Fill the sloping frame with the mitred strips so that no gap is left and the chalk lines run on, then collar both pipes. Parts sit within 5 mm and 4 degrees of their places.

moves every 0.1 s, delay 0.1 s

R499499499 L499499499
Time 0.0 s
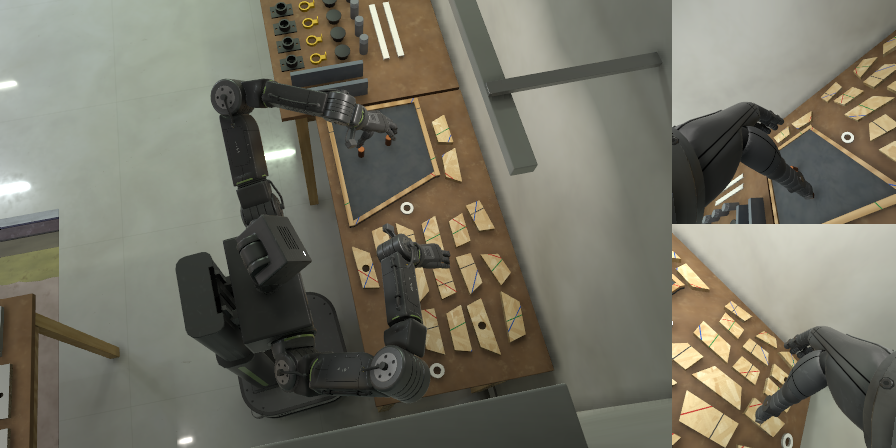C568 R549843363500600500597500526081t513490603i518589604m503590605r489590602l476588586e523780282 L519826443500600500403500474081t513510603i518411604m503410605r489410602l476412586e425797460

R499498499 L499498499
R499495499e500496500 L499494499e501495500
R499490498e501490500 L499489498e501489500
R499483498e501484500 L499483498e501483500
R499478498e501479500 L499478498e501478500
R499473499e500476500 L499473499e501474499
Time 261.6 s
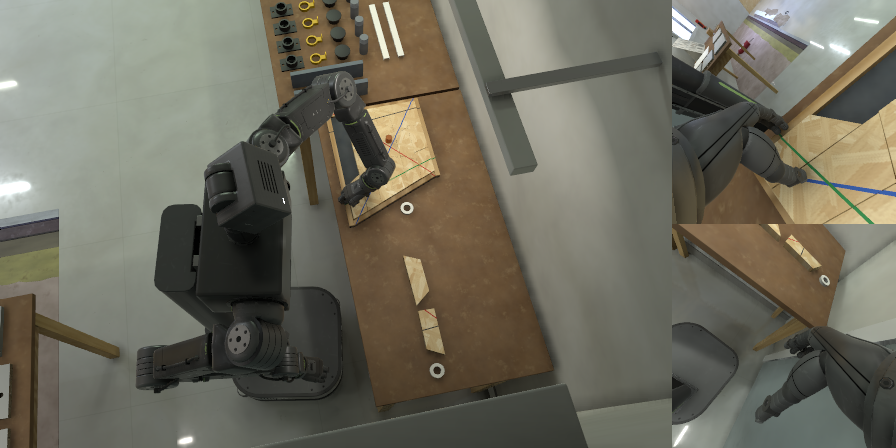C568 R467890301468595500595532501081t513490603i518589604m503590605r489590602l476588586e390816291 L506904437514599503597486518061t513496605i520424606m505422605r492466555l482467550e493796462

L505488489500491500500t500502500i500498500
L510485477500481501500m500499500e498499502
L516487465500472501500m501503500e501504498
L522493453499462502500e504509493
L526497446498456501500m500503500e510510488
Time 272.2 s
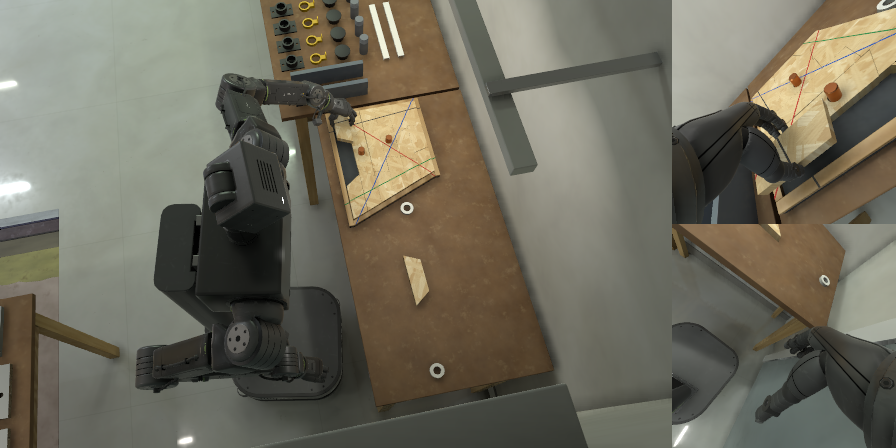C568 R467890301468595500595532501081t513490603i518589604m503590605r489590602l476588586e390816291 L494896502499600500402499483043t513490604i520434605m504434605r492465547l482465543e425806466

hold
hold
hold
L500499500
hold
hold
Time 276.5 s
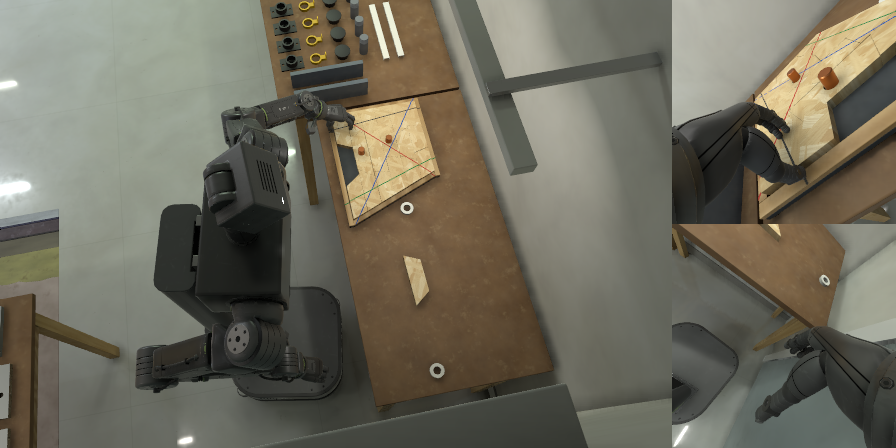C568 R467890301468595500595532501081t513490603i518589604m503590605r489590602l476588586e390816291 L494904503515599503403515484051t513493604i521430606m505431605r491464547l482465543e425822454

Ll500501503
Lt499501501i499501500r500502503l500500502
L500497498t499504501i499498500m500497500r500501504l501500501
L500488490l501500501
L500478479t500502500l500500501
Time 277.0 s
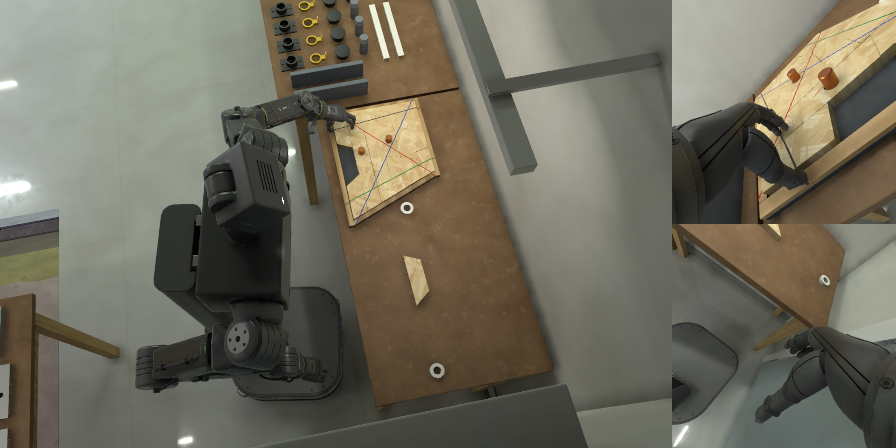C568 R467890301468595500595532501081t513490603i518589604m503590605r489590602l476588586e390816291 L494904502515599503403515484063t512500605i520425606m505424605r491466553l482467547e424821454

L500477462500500501500t501498500r500500501l500500501
L500483447500500502500r500500501l500500501e476458519
L505491434l500500501e506440541
L507496426498500500500l500500501e538435552
L506500424498500502500l501500501e554449545
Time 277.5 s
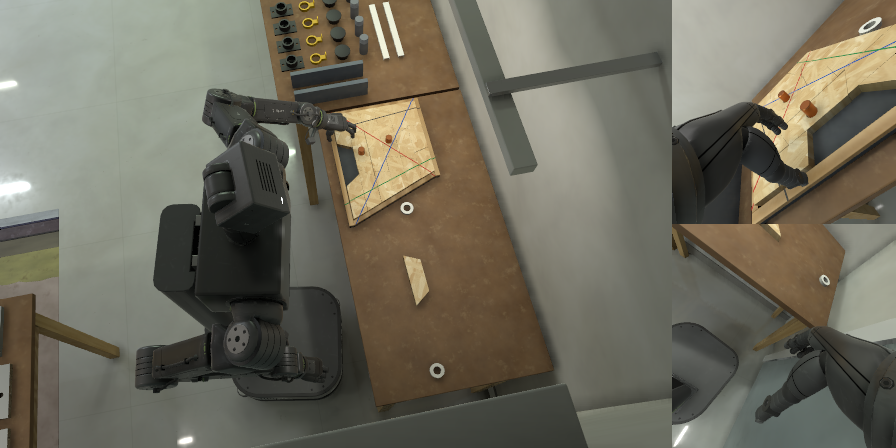C568 R467890301468595500595532501081t513490603i518589604m503590605r489590602l476588586e390816291 L495896483514599505402515484064t513499605i520423606m505423605r491466555l482467549e421799467

L506501425498499503500e547477525
L509500427l501500501e533499510
L512499427500499503500l500500501e520517499
L517499428500500503500
L521499429499500503500
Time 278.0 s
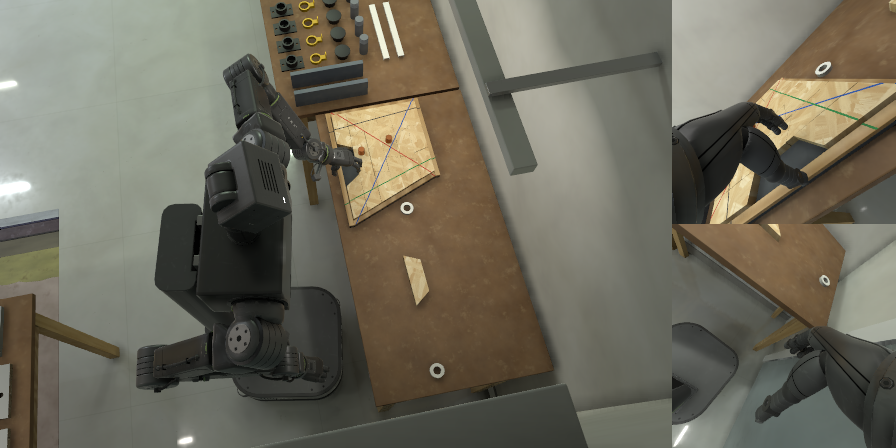C568 R467890301468595499595532501081t513490603i518589604m503590605r489590602l476588586e390816291 L499897454511599503402512482064t513499605i520423606m505423605r491466556l482467550e434796473

L525500430
L527500431499500502500
L530500432499500502500
L533499433499500503500e520550466
L536499435e526548462
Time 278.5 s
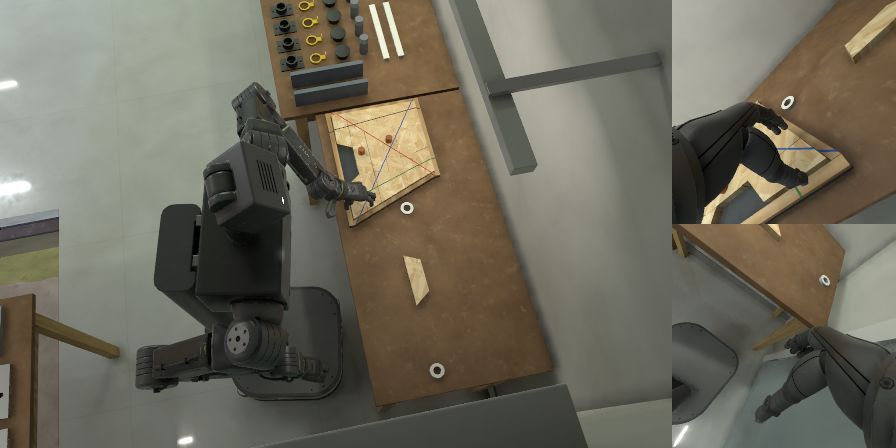C568 R467890301468595499595532501081t513490603i518589604m503590605r489590602l476588586e390816292 L509897424507600503402508481064t513499605i520423606m505423605r491466556l482467550e437816463

L538499437499500502500
L541499438499500502500
L543499439499500502500
L546499441499500502500
L548499443499500502500
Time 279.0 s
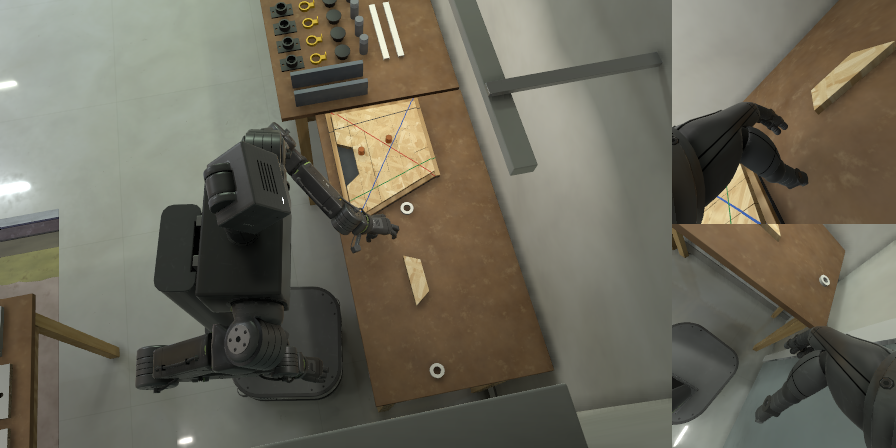C568 R467890301468595499595532501081t513490603i518589604m503590605r489590602l476588586e390816292 L526897397504600502402504481064t513499605i520423606m505423605r491466556l482467550e450836444

L548499447499499502500e546517449
L545500452
L538505462
L529512472499500501500
L518517483
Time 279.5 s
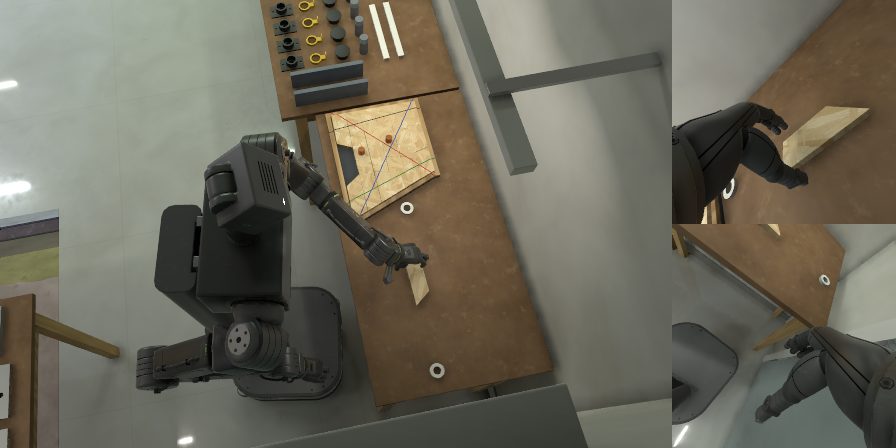C568 R467890300468595500595532501081t513490603i518589604m503590605r489590602l476588586e390816292 L546897374501600501402501480064t513499605i520423606m505423605r491466556l482467550e469843422

L510518492
L504513497
hold
hold
hold
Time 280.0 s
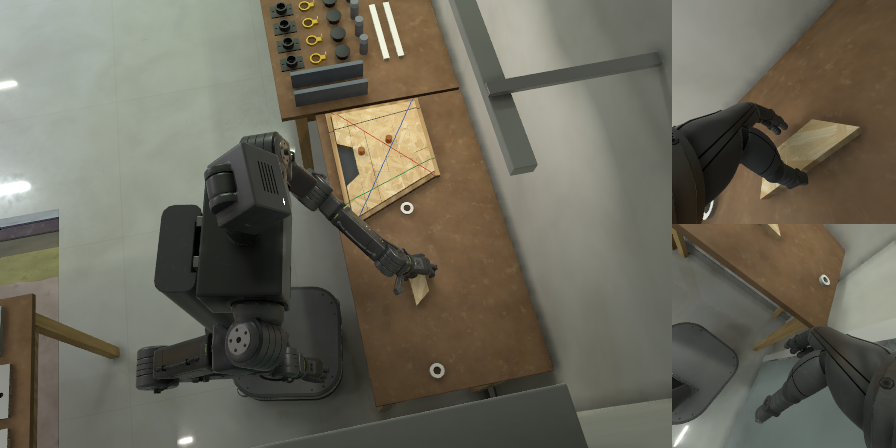C568 R467890301468595500595532501081t513490603i518589604m503590605r489590602l476588586e390816291 L552904370500600500402500480064t513499605i520423606m505423605r491466556l482467550e474844415

hold
L500500501
L500503501t500496500i500504500m500505500
L499509502
L499513501500500499500m500505500
L499513501t500496500i500504500m500505500
L499510500t500496500i500504500m500505500
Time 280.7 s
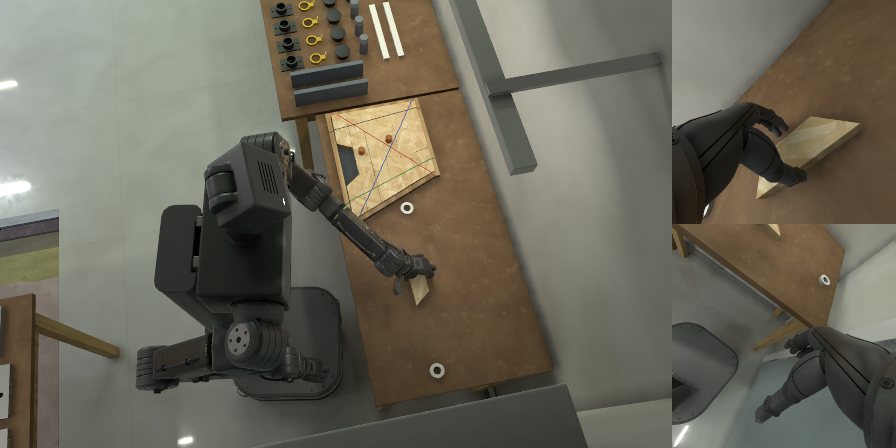C568 R467890301468595500595532501081t513490603i518589604m503590605r489590602l476588586e390816291 L552907370500600500402500480056t513495605i520427606m505428605r491466556l482467550e473844414

Li500504500m500505500
Lt500496500i500504500m500505500
Lt500496500i500504500m500502500
Lt500501500i500505500m500499500
Lt500496500i500502500m500503500
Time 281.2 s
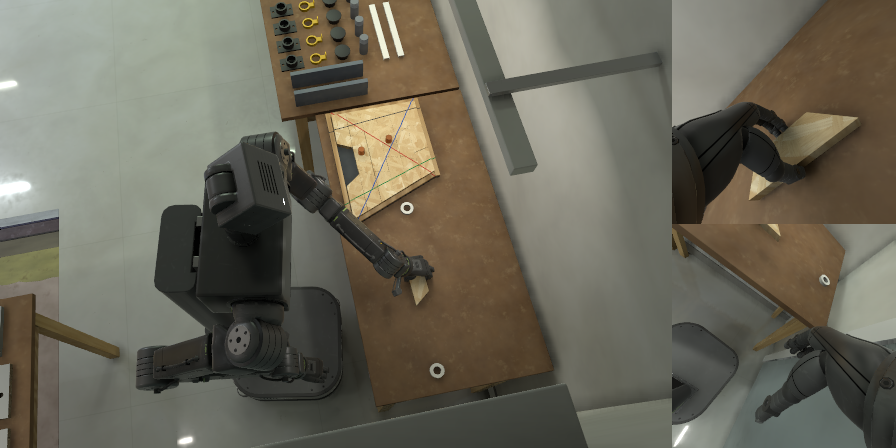C568 R467890301468595500595532501081t513490603i518589604m503590605r489590602l476588586e390816291 L551909370501600500402501480047t513492605i520433606m505433605r491466556l482467550e473844414

Lt501482498i500508499m500510498r500500498l500500498
Lt502467492i499514497m500516495l501500498
Lt503463489i499517496m500517494r500500497
Lt503462489i498519496m499519494l501500498
Lt503463489r500500498
Lr500500498l500500498
L499500501r500500498l500500498
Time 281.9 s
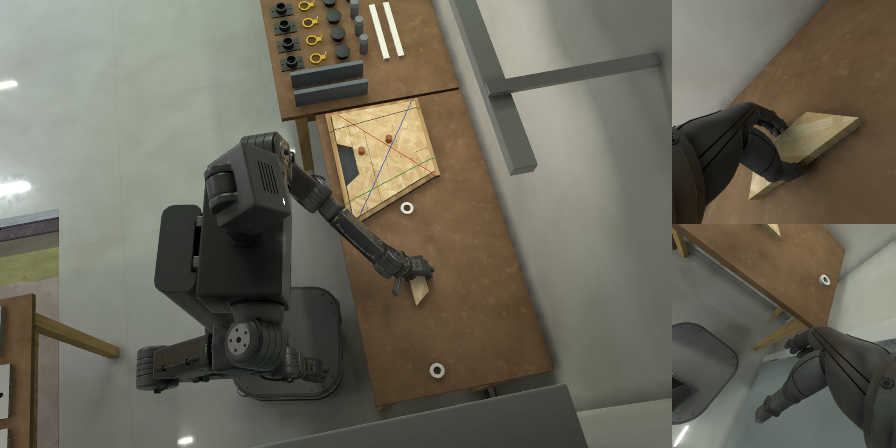C568 R467890301468595500595532501081t513490603i518589604m503590605r489590602l476588586e390816291 L551909370501600500402501480043t513490605i519434605m505434605r491466552l482467547e473844414

hold
Lr500500498l500499498
hold
hold
L496484508r500499498l500499499
L491468518e491497528
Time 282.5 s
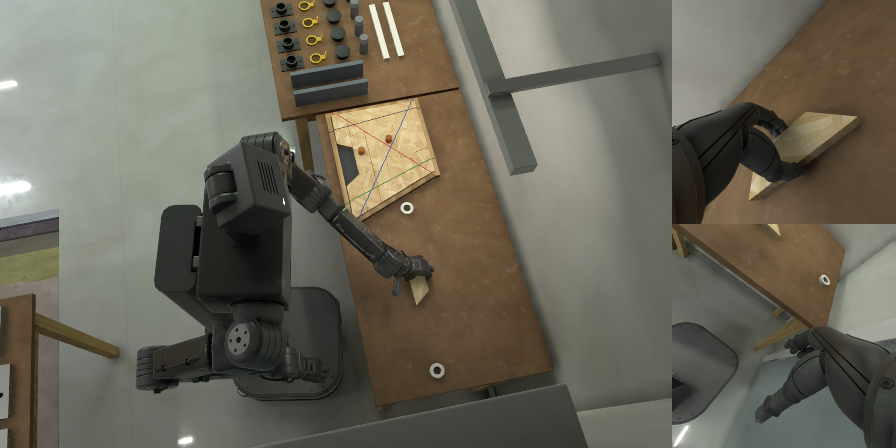C568 R467890301468595500595532501081t513490603i518589604m503590605r489590602l476588586e390816291 L551909370501600500402501480043t513490605i519434605m505434605r492466549l482466544e473844414

L483456533
L477456545
L470465556
L467475563500501500500
L465487567e465471563
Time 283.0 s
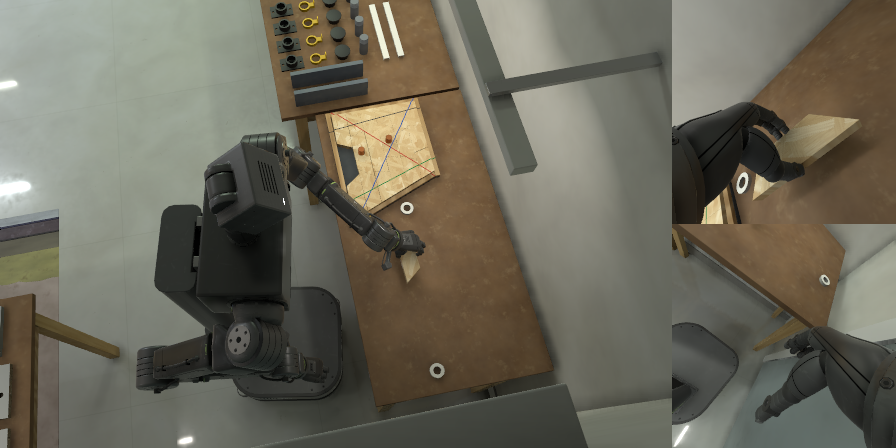C568 R467890301468595500595532501081t513490603i518589604m503590605r489590602l476588586e390816291 L542893387501600500402501480040t513488605i519436605m505434605r492466548l482465543e465841431

L465494568t503464488i499520495m500524492r500499499l500500499e466464561
L464499569501501501500e468457557
L464500568e469451553
L465500568
L465499567
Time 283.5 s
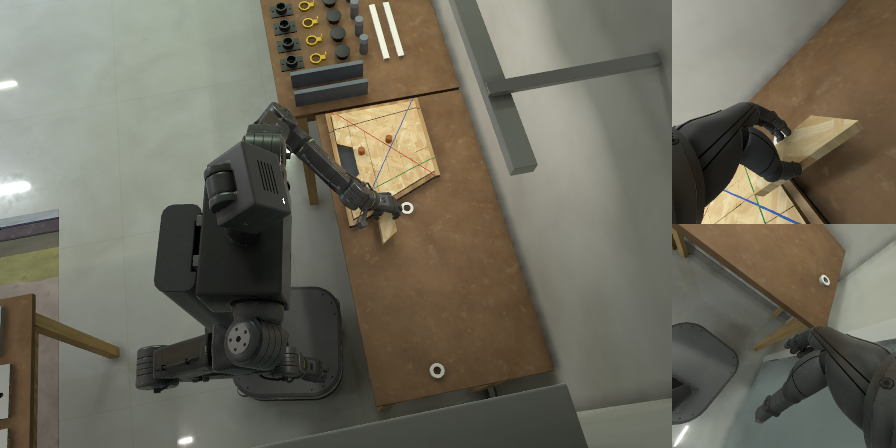C568 R467890301468595500595532501081t513490603i518589604m503590605r489590602l476588586e390816291 L527891417501600500402501481039t511487604i520437606m506434606r492465547l481465543e449825457

L465499567500501500500t506464488r500499500
L465499567
L465500567
L466500566e497445520
L468501561
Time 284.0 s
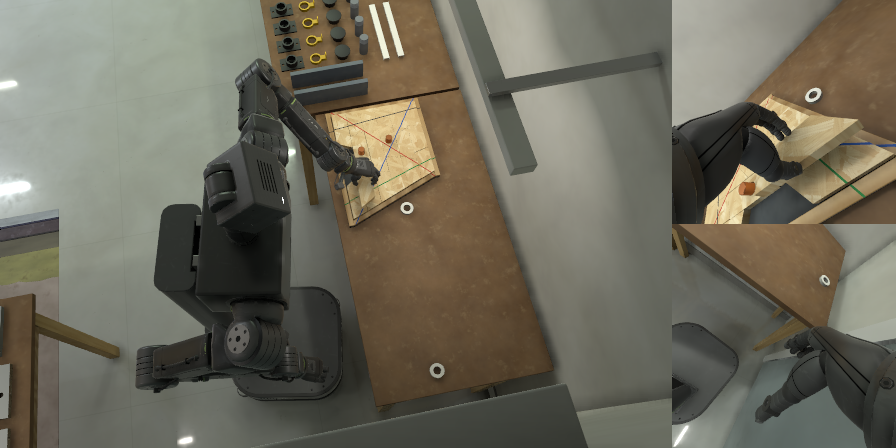C568 R467890301468595500595532501081t513490603i518589604m503590605r489590602l476588586e390816291 L511890447501600499402501482039t512487604i520437606m506434606r492464547l481465543e441799473

L471503554501501501500
L476512544
L481521534t506463488
L488526522
L493525511
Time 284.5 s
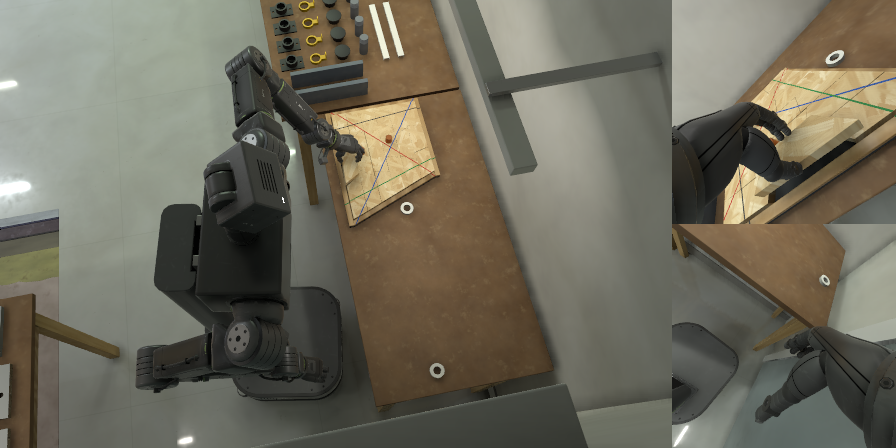C568 R467890301468595500595532501081t513490603i518589604m503590605r489590602l476588586e390816291 L500895468501600500401501483039t512487605i520437606m506434606r492464547l481465543e436790475

L498516503
L500507500
L500501499
Lt506463487m498524490
hold
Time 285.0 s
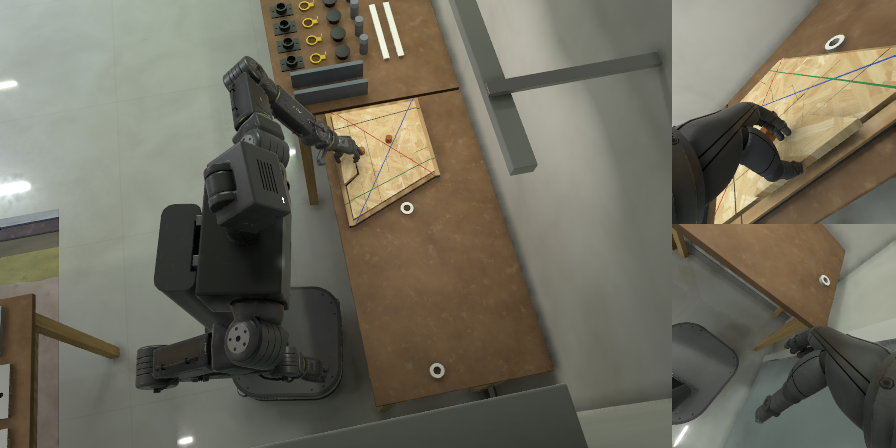C568 R467890301468595500595532501081t513490603i518589604m503590605r489590602l476588586e390816291 L499901470501600500401501483039t513487605i520436606m506435606r492464547l481465543e433796473

hold
hold
L501499499
L501499498
hold
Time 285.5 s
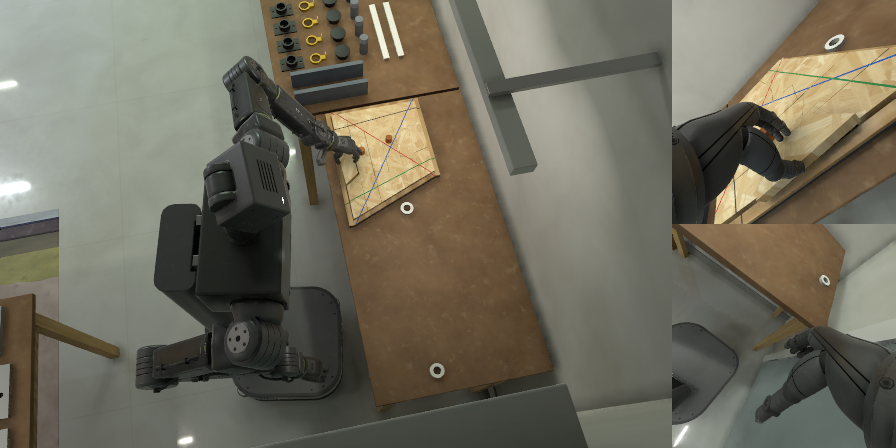C568 R467890301468595500595532501081t513490603i518589604m503590605r489590602l476588586e390816291 L499901470501600500401501483040t515488605i519436606m504435606r492464547l481465543e433796473

hold
Lt502463488m500523491
hold
hold
hold
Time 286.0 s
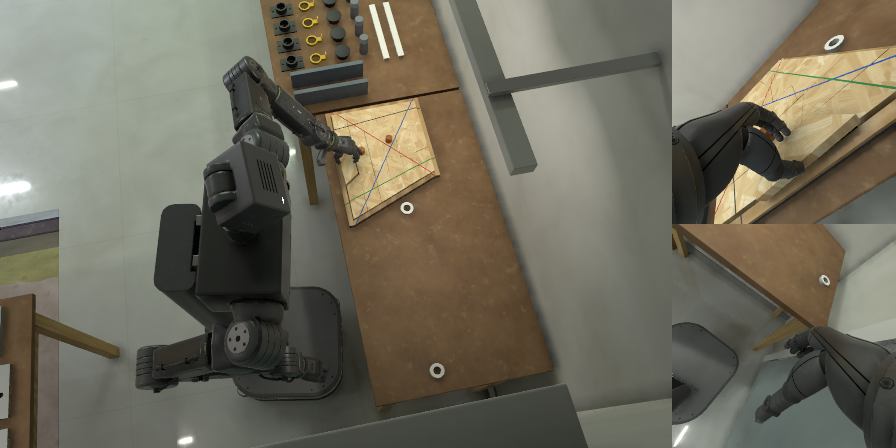C568 R467890301468595500595532501081t513490603i518589604m503590605r489590602l476588586e390816291 L499901470501600500401501483040t514488605i519436606m504435606r492464547l481465543e433796473

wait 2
L501499499501500499500
L501498498503500497500
L500496498506500495500t502463487i498520494m500523490
L500495498509500493500e482510491
L500495498509500494500
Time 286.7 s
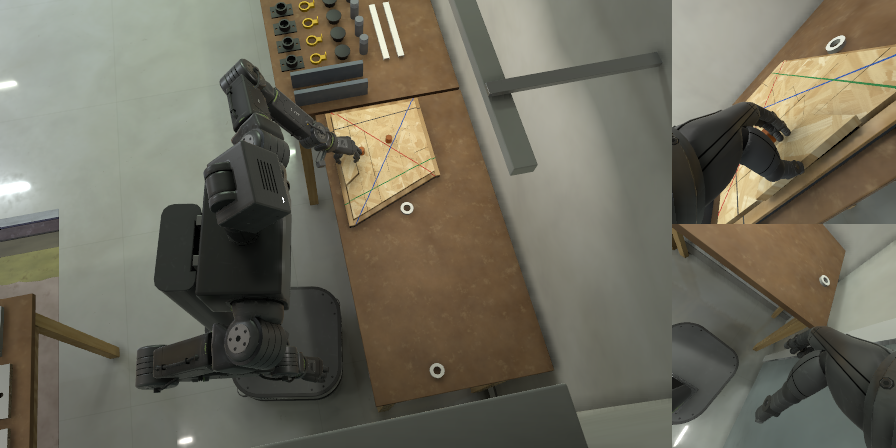C568 R467890301468595499595532501081t513490603i518589604m503590605r489590602l476588586e390816291 L499900470506600506402506483039t513488605i519436606m504435606r492464547l481465543e429798471

L500497498507499495500
L501498498
hold
hold
hold
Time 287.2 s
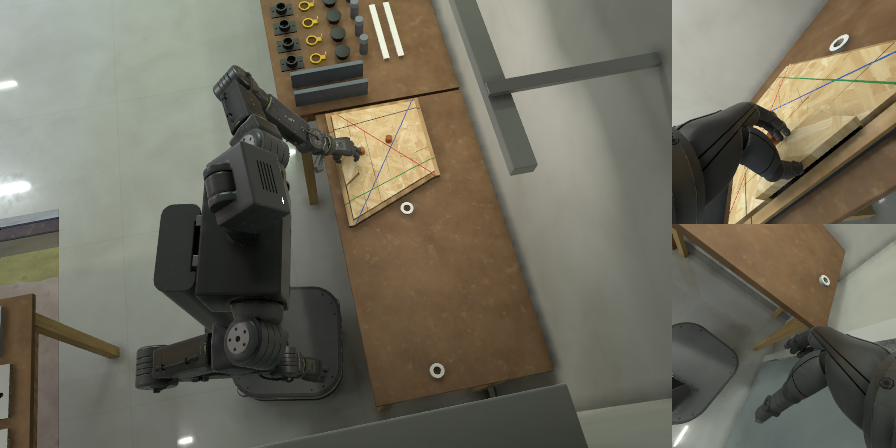C568 R467890301468595499595532501081t513490603i518589604m503590605r489590602l476588586e390816291 L499899469510599512402512483039t513487605i519436606m504435606r492464547l481465543e426800469

L500499499
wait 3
L500500499500500499500
L500501499
L500503498499499498500
L500504499t502463488
L500506499
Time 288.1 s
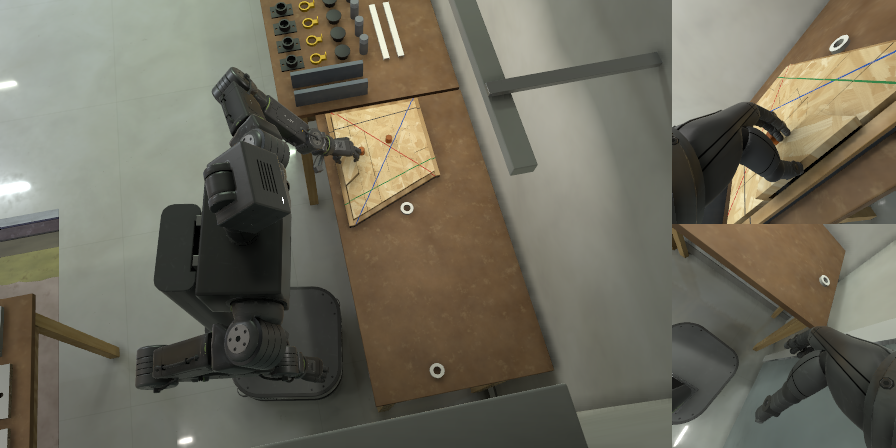C568 R467890301468595500595532501081t513490603i518589604m503590605r489590602l476588586e390816291 L499900469511599512402513483039t513487605i519436606m504435606r492464547l481465543e425802468

L501506500
L503504500
L505502500
L504503500501500499500
L502505500501500497500
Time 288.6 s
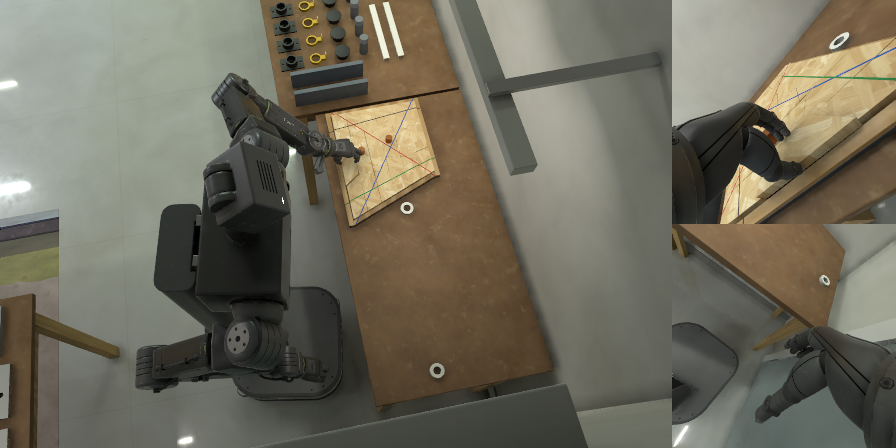C568 R467890301468595499595532501081t513490603i518589604m503590605r489590602l476588586e390816291 L500902469512599511403514482039t512488605i519437605m505435606r492464547l481465543e424805466

L501505499
hold
L501502499
hold
hold
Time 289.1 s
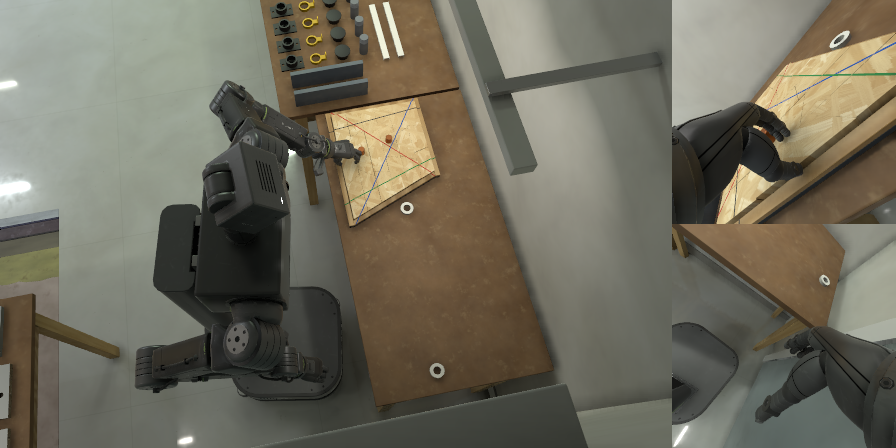C568 R467890301468595500595532501081t513490603i518589604m503590605r489590602l476588586e390816291 L500904470514598512403516482040t512488605i519437605m505435606r492464547l481465543e422808463

hold
L502500499t503474494i500512497m500516494
Lt501494500i500503500m500504499
Lt500501500i500499500m500499500
L502500499t500501500i500498500m500498500
Lt500501500i500497500m500497500
Lt500501500i500496500m500496500
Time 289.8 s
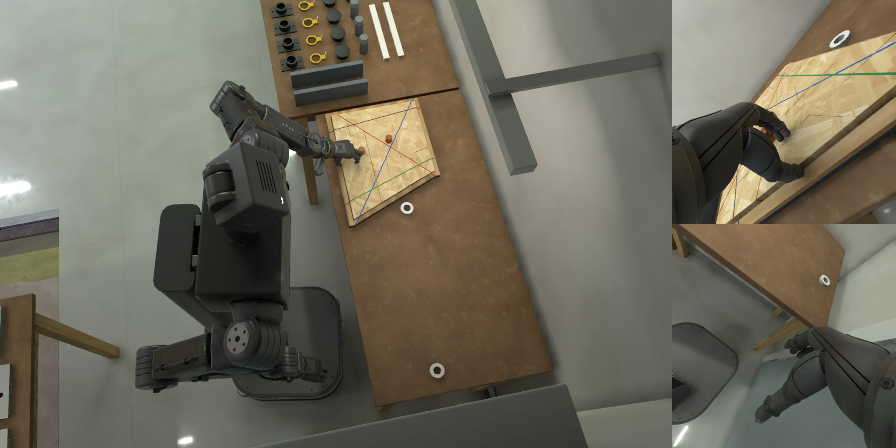C568 R467890301468595500595532501081t513490603i518589604m503590605r489590602l476588586e390816291 L500904470514598512403516482044t512492605i519436605m505435606r492464547l481465543e422809463

Lt500505499i500493500m500493500r500500501l500500501
Lt501508499i500490500m500491499r500500503l501502504
Lt501506499i501493500m500494499r500501503l500501503
Lt501503500r500502505l501502503
Lt501500500r500501503l500501504
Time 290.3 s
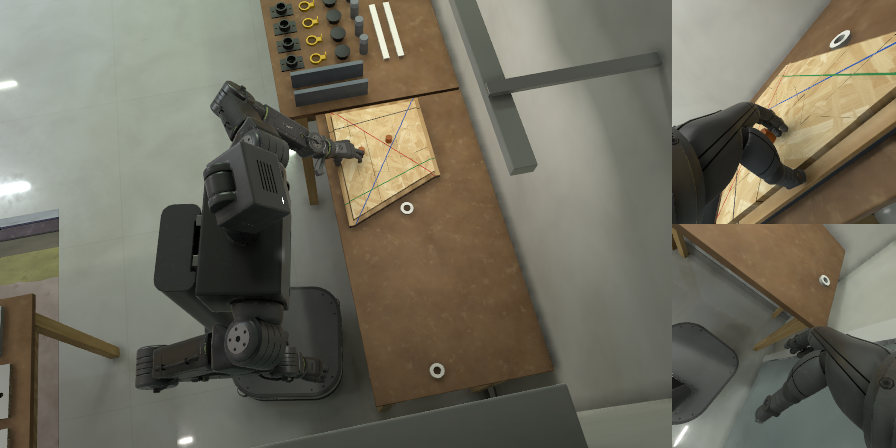C568 R467890301468595500595532501081t513490603i518589604m503590605r489590602l476588586e390816291 L500904470514598512403516482059t512498604i519427605m505426605r492464550l482467545e423808463

L500498499t501499501r500501505l501500504
L500491500t501497500m500501500r500501503
L501482500l500500501
L501473500t500498500l500500501
L501469498
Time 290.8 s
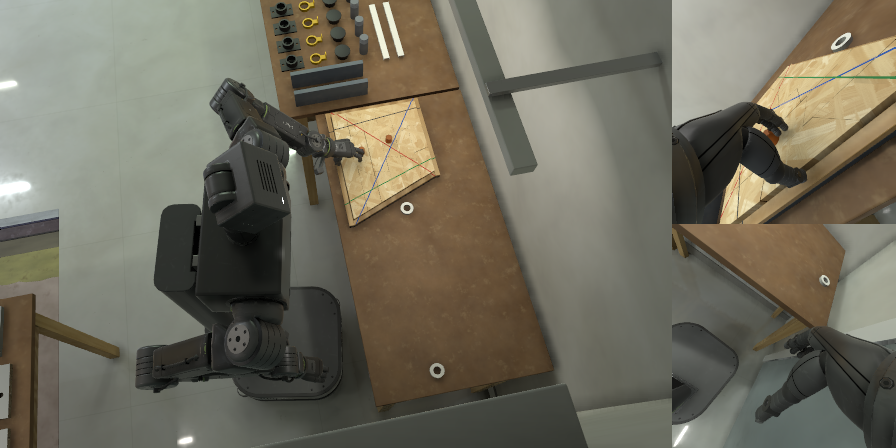C568 R467890301468595499595532501081t513490603i518589604m503590605r489590602l476588586e390816291 L500901470514598512403516482057t513495604i520426605m505426605r492466555l482467550e422806465

L500473498
L500480498e501479509
L500488499e502489505
L501494499e501495502
Le500499500
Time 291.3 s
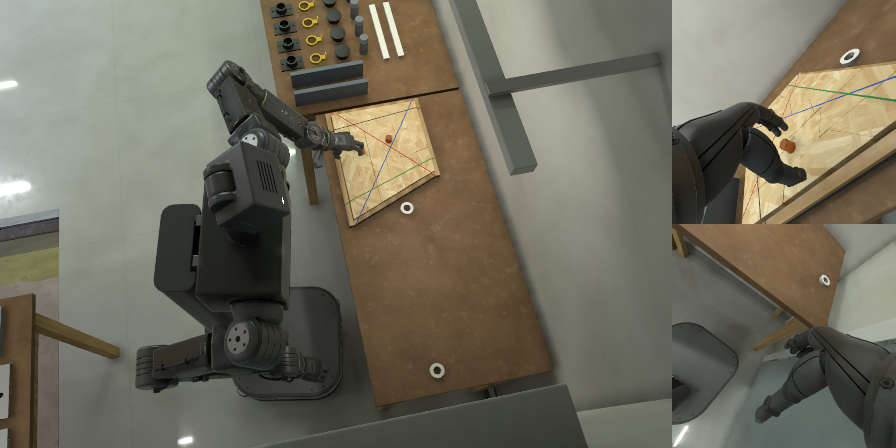C568 R467890301468595499595532501081t513490603i518589604m503590605r489590602l476588586e390816291 L500891470514598512403516482057t513495604i520426605m505426605r492466555l482467550e423796470

hold
hold
B501500499
B505501489
B512502472
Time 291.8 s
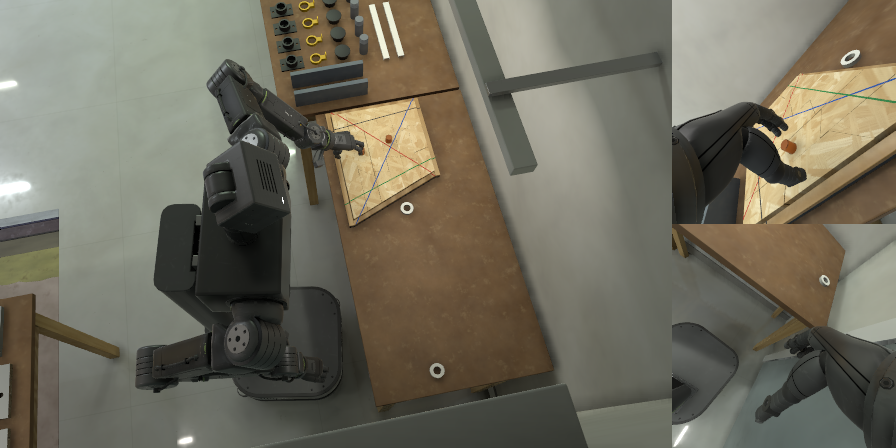C568 R467890301468595500595532501081t513490603i518589604m503590605r489590602l476588586e390816291 L500891470514598512403516482057t513495604i520426605m505426605r492466555l482467550e423795470

B520502455
L505501499500500500500 B523502447
B522502451
B515502466
B507501485
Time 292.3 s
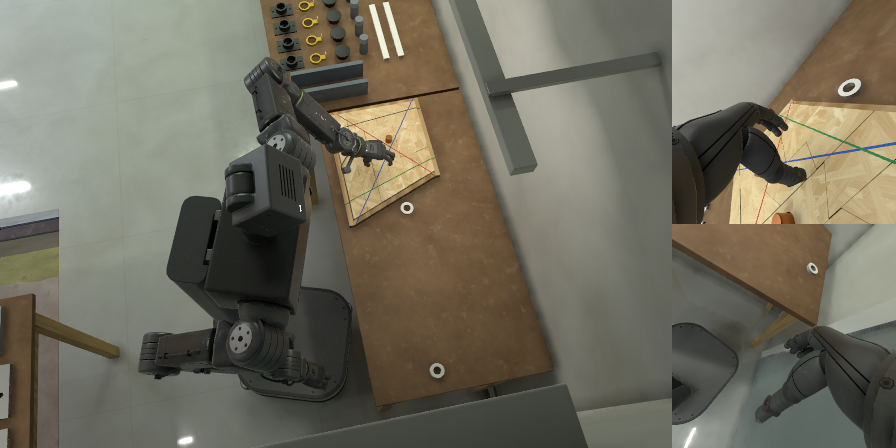C568 R470890297468595504594532487081t513490603i518589604m503590605r489590602l476588586e391816299 L527891460516598510401516496057t513495604i520426605m505426605r492466555l482467550e450796471

hold
hold
hold
hold
hold
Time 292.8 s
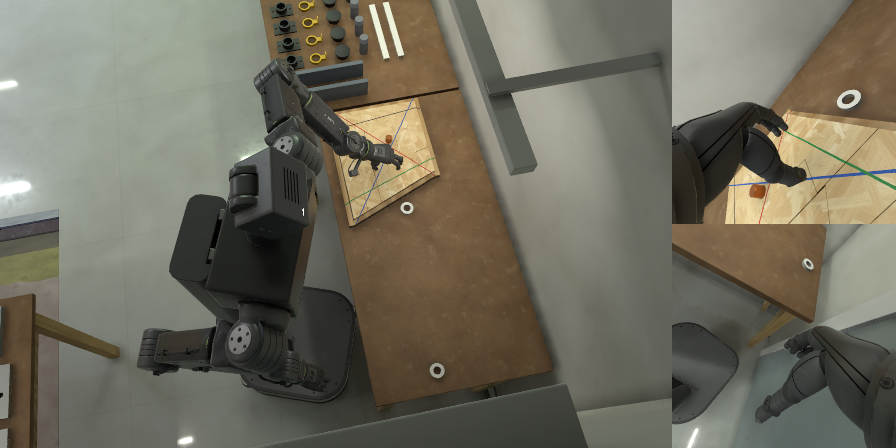C568 R468890297469595505593532484081t513490603i518589604m503590605r489590602l476588586e392815301 L530890457517598509401517499057t513495604i520426605m505426605r492466555l482467550e454796470

L502500499
hold
hold
L504501491499501501500
L510503482499503503500
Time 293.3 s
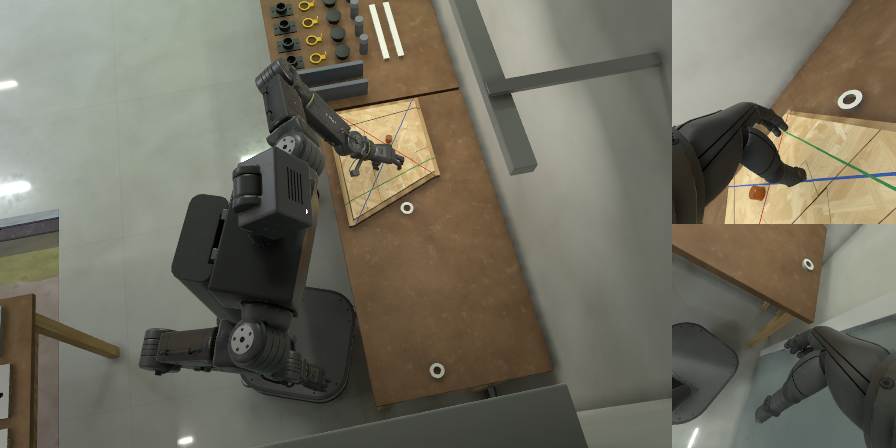C568 R469890297468595505593532484081t513490603i518589604m503590605r489590602l476588586e392816301 L531891457517598509401517499057t513495604i520426605m505426605r492466555l482467550e454796470

L518506470498506505500
L524508461497508507500
L527508456496508508500
L528509455496508509500
L525516458497508508500
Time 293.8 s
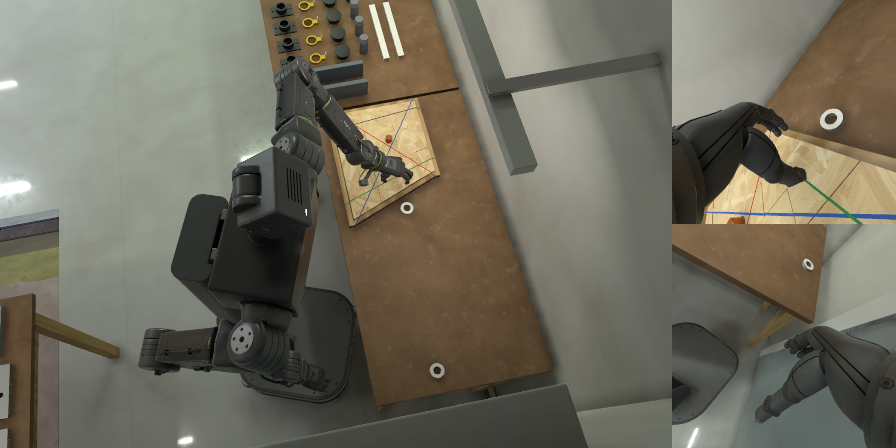C568 R469890297468595505593532484081t513490603i518589604m503590605r489590602l476588586e392815301 L538894445510599504401510506057t513495604i520426605m505426605r492467555l482467550e468797472

L522523463497508507500
L515527472498506505500
L510525482
L504517491
hold
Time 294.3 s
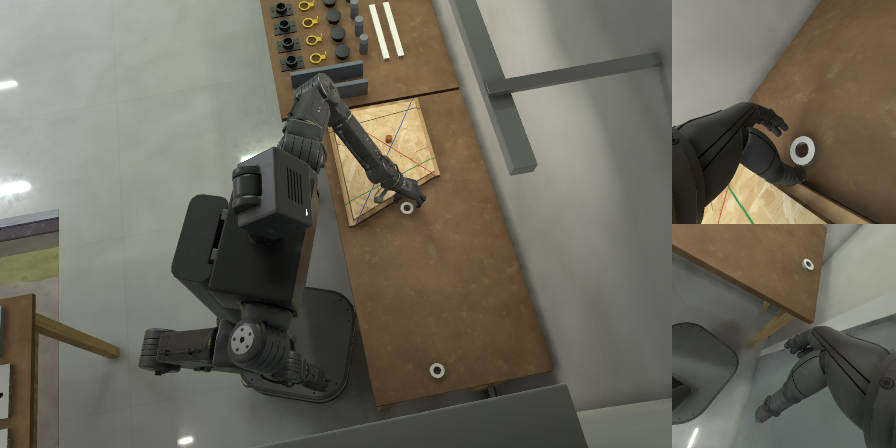C568 R469890297468595505593532484081t513490603i518589604m503590605r489590602l476588586e392815301 L547903430501600500401501516057t513495604i520426605m505426605r492467555l482467550e480808466

hold
hold
hold
L500504498500500501500t500495500i500505500m500505500
L499509498
